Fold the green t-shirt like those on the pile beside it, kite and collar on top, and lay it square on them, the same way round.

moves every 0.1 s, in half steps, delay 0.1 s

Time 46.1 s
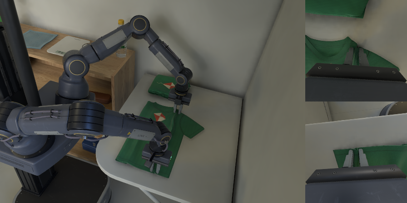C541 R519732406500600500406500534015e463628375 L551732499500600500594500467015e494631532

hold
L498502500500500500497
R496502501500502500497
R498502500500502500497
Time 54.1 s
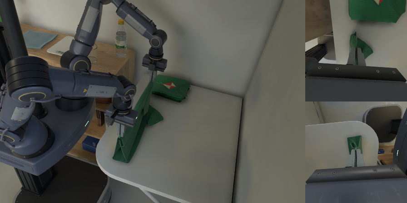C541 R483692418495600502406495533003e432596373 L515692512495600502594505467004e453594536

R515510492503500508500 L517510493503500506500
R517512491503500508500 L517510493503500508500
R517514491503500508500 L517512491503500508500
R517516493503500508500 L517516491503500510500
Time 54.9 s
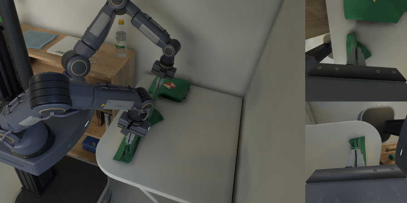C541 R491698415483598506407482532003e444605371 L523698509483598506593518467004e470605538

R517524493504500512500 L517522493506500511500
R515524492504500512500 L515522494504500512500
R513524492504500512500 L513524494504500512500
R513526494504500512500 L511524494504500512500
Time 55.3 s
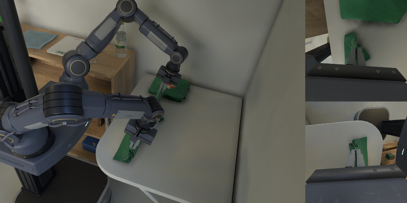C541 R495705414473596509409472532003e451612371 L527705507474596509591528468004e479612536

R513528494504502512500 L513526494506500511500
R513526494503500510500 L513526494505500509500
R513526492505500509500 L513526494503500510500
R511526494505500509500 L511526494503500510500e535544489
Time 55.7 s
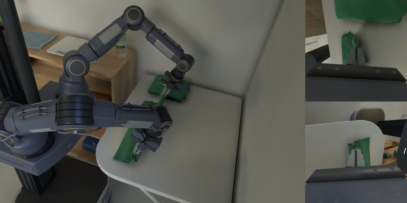C541 R499711413465593512412463531003e457620372 L531711506466593512588537469004e488620533

R511526494503500510500 L513524492503500510500
R513526494501500510500 L513524494503500510500
R513522494503500508500 L511522494503500508500
R507512495503500504500 L507512495503500504500
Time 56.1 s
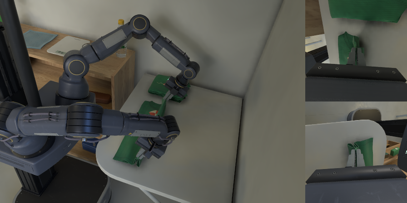C541 R502717412458590514415456530003e462628373 L534717505459590514585544470004e494629530

hold
R496500499 L496498501
hold
hold
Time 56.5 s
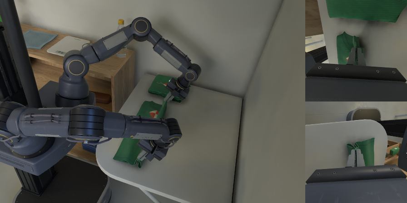C541 R503718411458589515416455530003e463630373 L535718505458589515584545470004e496631528

hold
L498498498
R504500497500500502500 L504500497500500502500
R511502494501500504500 L513502494501500504500
R517504491501500504500 L519504491503500504500
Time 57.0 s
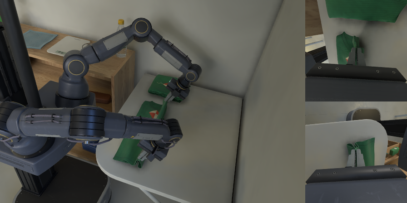C541 R504718411457589515416454530003e464631373 L536718505457589515584546470004e497632528

R519506491503500504500 L519506491503500504500
R517508491503500504500 L517508491503500504500
R517512491501500506500 L517510493503500504500
R517512493501500504500 L515510494501500504500
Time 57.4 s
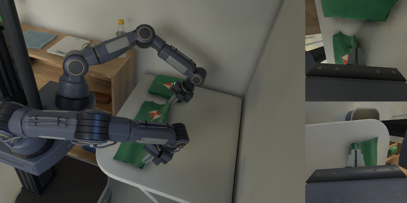C541 R508720409454587516418451529003e467636375 L540720503454587516582549471004e500637523

R515514494503500504500 L513512494501500504500
R513514494 L513514494503500504500
R513516494500500502500 L513516494503500504500
R511516494500500502500 L511516494
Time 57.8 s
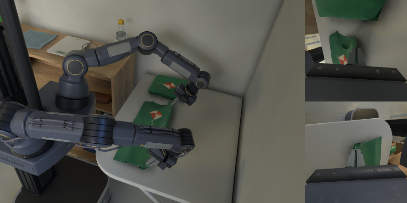C541 R512723408451586517419448529003e470643378 L544723501451586517581552472004e504643519

R509518495501500504500 L511518494500500502500
R509518495 L509518495
R509520495500500502500 L507518495503500504500
R503516495500500502500 L506514497
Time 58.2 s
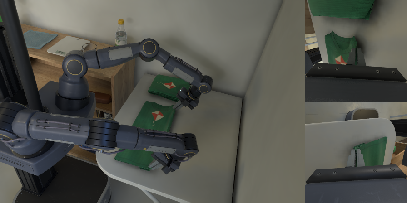C541 R515728407449584518420446528003e472650381 L547728501450585517580553472004e506649514

hold
hold
hold
hold
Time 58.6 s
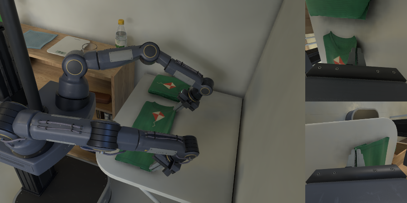C541 R516729407449584518421446528003e473653382 L548729500449584518579554473004e507653512

hold
R498498498502500500511 L496498499500500500510
hold
hold
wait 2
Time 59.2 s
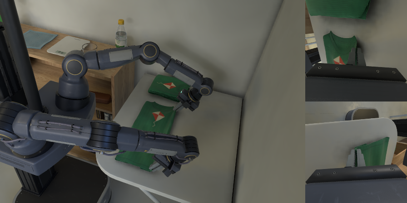C541 R516729407449584518421446528012e473653382 L547729500449584518579554472004e507652512

hold
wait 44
R496498501500500500506 L498498500500500500506
hold
hold
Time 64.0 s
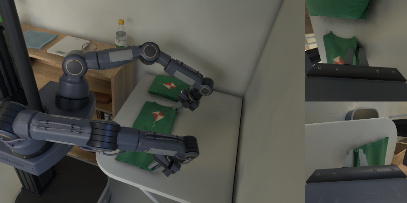C541 R516729407449584518421446528014e473653382 L548729500449584518579554472014e507653512

R498500498
hold
R498498498 L498496498
hold
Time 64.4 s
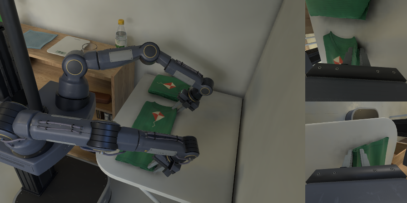C541 R516730407449584518421446528020e473653382 L548729500449584518579554472020e507653512

R502490498 L501490496
R509482495500500498506 L507482495499500496506
R511474494497500492500 L511474494497500492500
R509466495494500487510 L511464494496500486510
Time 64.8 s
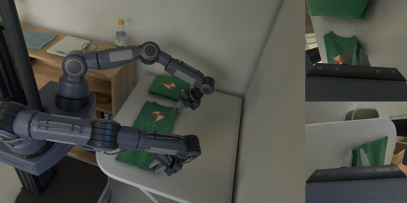C541 R517727406450585518420447528020e473653383 L549727500450585517580553472020e507652511

R506454497493500477500 L506454497493500479500
R496446501490500471500e467410466 L496446501490500471500
R492456501493500477500e470432472 L492456501492500475500
R494480501496500488500 L494478499496500488500
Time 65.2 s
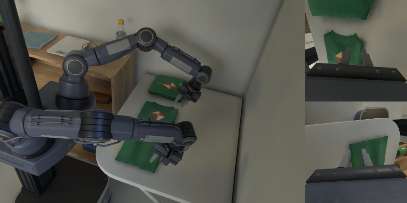C541 R518717406465593512412463531030e468638378 L550717500465593512588537470030e502639519

hold
hold
R496498501502498500500 L496498499
R497494507502492500500 L489494496502494498500
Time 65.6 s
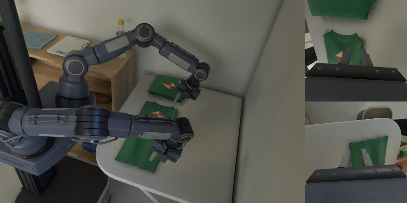C541 R518716406468594511411466531030e466634377 L550716499468594511589534469030e500635521

R500492514504488497500 L482492490504488497500
R503492520504484497500 L478492487504482497500
R503492520504480497503 L477490483504480497503
R501492524505478495500 L475490481506480497500e491488507
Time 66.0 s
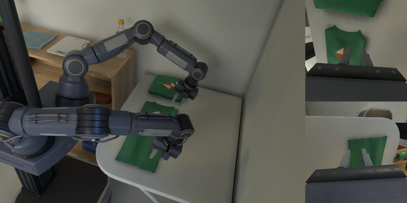C541 R519715409468594510408466521030e467634378 L547715497468594510592533479030e499632522

R502492526507478495500 L471492480505478495504e491484507
R504494528507476495500 L469494480505474495500
R504494530505474495505 L469492480508474497503
R505494532505472495500 L467492479508472497500
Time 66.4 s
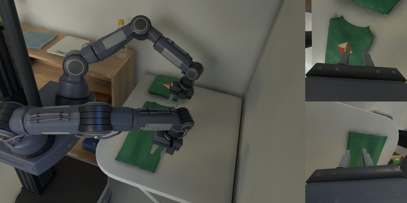C541 R520714415469595509405469503035e468634381 L541714493470595509595531498035e496627524

R505494534507470495500 L466494477507470495500
R505496536507470495500 L464494473507470495500
R505496534507468495503 L462494473507470495503
R505496536509468495500 L462496473507468495500
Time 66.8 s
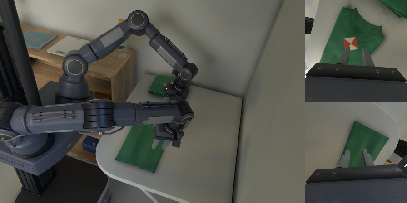C541 R522713423471595507406473480038e469635386 L533713488471595508594527520038e493622523

R505498538509468495500 L460496474507466495500
R505498538507468495500 L460496474507466495500
R506498540509466495503 L459498472507466495503
R505498538509466493500 L462500473509468495500
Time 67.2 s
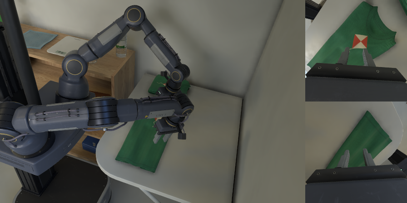C541 R523713431473596506413478455041e471638392 L525712482473596506587521545041e490615522

R505500538509466493500 L461500471509466495500
R505502534507468495500 L462500473507468495500
R505502536507470495503 L464500475507468495503e493488491
R505502536507470495500 L464502475507468495500
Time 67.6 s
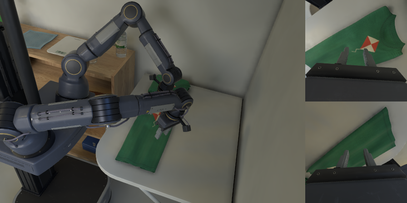C541 R525713440475597506427485433044e472640398 L517713476476597506573514567044e487611519

R505502532507470495500 L464502477507470495500
R504504530507472495500 L466502477507472495500
R505504532507474495500 L468504476505474495500
R504504530507474495500 L469504478505476495500
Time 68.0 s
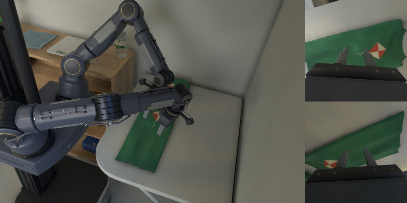C541 R527714447477597506443492418044e473643404 L510714471478597506557507582044e485607516

R504504526505476495503 L471504482506476497503
R503504522505478495500 L473504482506478497500
R501506522505480495500 L475506483506480497504
R501506520506484497500 L480506485504482497500
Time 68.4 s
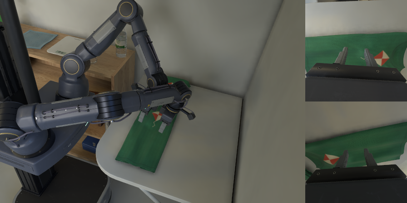C541 R528716453479598506459497409047e473645409 L504715467480598507541502591048e484605512

R500504516504486497500 L480504487504486497500
R499502508502492498500 L489502492502492498500
hold
hold
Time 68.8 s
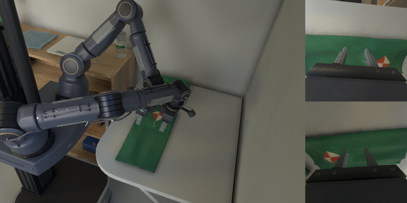C541 R528717456480598506467499406047e474647411 L501716465480598507533500594048e484604509

R498500500
L498500500
Re502502500 Le510498499
Re504496497 Le516492496
Re504490499 L498500498e521488491
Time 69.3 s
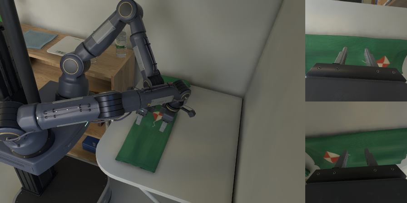C541 R528717456480598507466500406047e474647411 L501716466480598507533500594048e484604509

Re503488504 Le521488489
Re503486504 Le521486489
R498500498e503486504 Le523486489
Re503488504 L498498498e523486489
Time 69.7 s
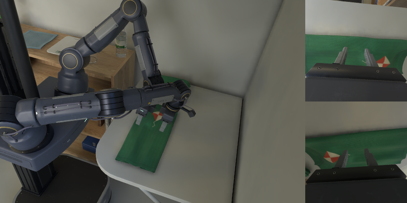C541 R528717456480598507466500406047e474644411 L501717465480598507533500594048e488601507

Re503488506 Le519488489
R496498499e501490506 Le515490492
Re501492504 Le511494494
R498496498 L498496498
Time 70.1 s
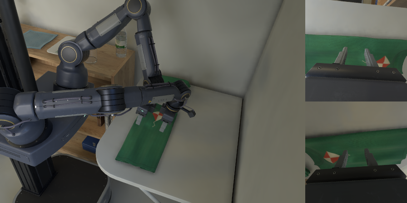C541 R528717456480598507466500406047e475641412 L501717465480598507533500594048e492597505

Re501502504 Le504498497
hold
hold
hold
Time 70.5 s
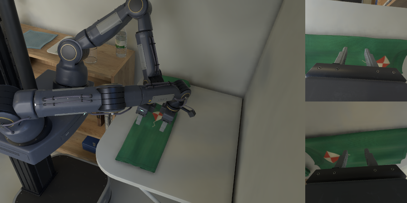C541 R528716456480598507466500406047e475640412 L501716465480598507533500594048e493597505

hold
hold
R495498495 L495498497 B501500502
R492498487 L493498491500502500500 B502501504
R489498481500502500500 L490500485500504500500 B503502507
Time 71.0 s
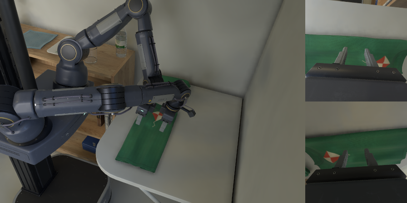C541 R528717456480598507467500406047e475640412 L501716465480598507533500594048e493597505

R486498476500506500500 L487498480500504500500 B505503510
R482498472500506500500 L487498476500506500500 B507504513
R479498464500506500500 L484498470500506500500 B508505516
R478498462500508500500 L480498468500506500500 B508506518
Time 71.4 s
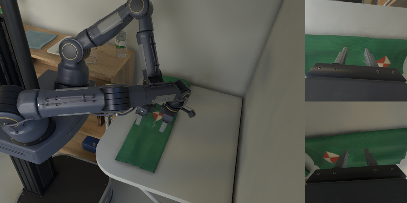C541 R528717455480598507467500406047e479636407 L501716465480598507534500594048e494597505

R476498458500508500500 L476498466500508500500 B509506519
R474498454500508500500 L477498464500510498500 B510506521
R475498452500508500500 L479498461500508498500 B510506522
R473498453502508500500 L478498461500508500500 B510507522
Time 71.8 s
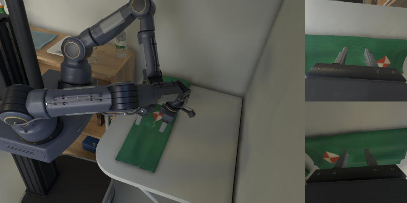C541 R528717455481598506466500406047e486630402 L501716465481598507534500594048e496597506

R472498453500510500500 L477500461500510500500 B511507522
R473498453500510500500 L477500462500510500500 B511506522
R476498454500508502500 L478498464500508500500 B510506521
R477498458500508502500 L479498464500506500500e506508478 B509506519
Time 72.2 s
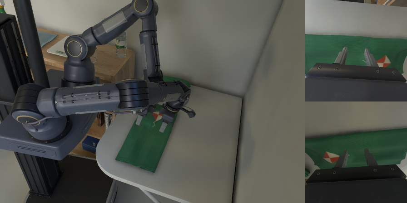C541 R528717455481598507466500406047e493624398 L501716465481598507534500594048e499597507

R477498463500506500500 L481498467500506500500 B508505518
R481498467500506500500 L485498473500506500500 B507505516
R484498473500506500500 L483498477500506500500 B507504514
R486498477500504500500 L487500483500504500500 B506503511
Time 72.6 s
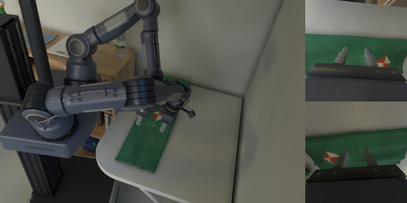C541 R528716455480598507466500406047e498620397 L501716465481598507533500594048e501598509

R489498483500502500500 L491500485500504500500 B504502508
R493498487500502500500 L493498491 B502502505
hold
L498498500
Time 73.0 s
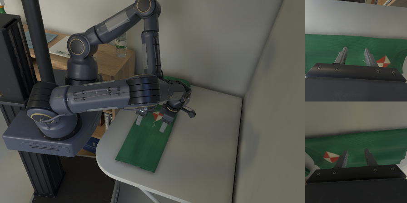C541 R529716455480598507466500406047e501618396 L501716465481598507533500594048e502598509

hold
hold
hold
R498510500 L500510500
R498520500 L502520500
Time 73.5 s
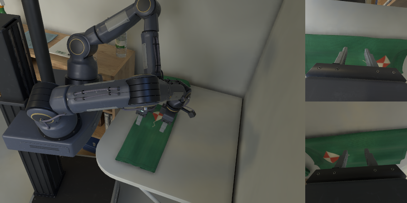C541 R529717455480598507467500406047e501618397 L501716465481598507533500594048e502598509

R500526500 L502526498
R500524500 L502524498
R500524500 L502524500
R500524500 L502524500
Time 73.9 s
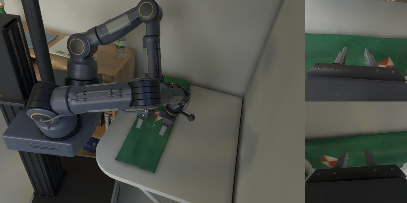C541 R529722455480598507467500406047e502621397 L502722465480598507533500594048e504602507

R500524500 L502524498
R498524500 L502524498
R498518500 L500518500
R498512500 L498514500
